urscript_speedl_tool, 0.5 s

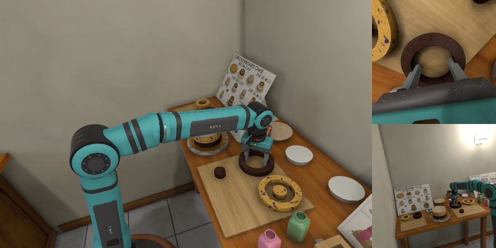R 191 669 645, 0 100 0, -84 0 54, 66. Base. Camera 702, -9 56 82, 99 16 0

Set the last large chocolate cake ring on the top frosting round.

speedl(in_tool([-0.001, 0.000, 0.003, 0.00, 0.00, 0.00]), a=5)
rq_move(71)
set_base([0.000, 0.000, 0.000])
